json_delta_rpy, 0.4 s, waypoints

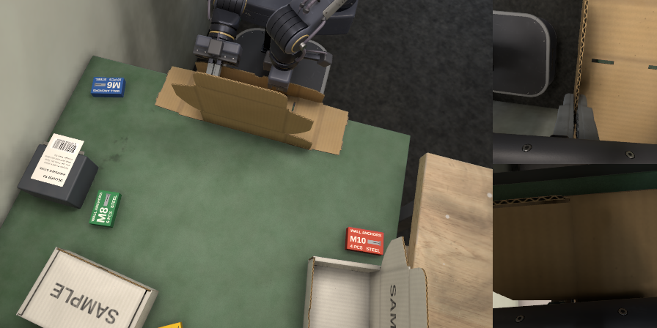R 510 -82 852, 90 2 -43, -2 100 0, 2. L 442 87 849, -11 0 -99, 99 0 -11, 3. Base. Camera 961 142 1629, -34 -9 -93, -28 96 1

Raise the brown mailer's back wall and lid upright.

{"right": {"position": {"x": 0.6, "y": 1.1, "z": -6.6}, "rotation": {"roll": 0.0, "pitch": -0.9, "yaw": -0.6}, "grip": 0.00}, "left": {"position": {"x": -3.0, "y": -0.1, "z": 0.0}, "rotation": {"roll": 0.0, "pitch": -4.3, "yaw": 0.3}, "grip": 0.18}, "base": {"forward": 0.1, "left": 0.1, "turn_left": 0.0}}
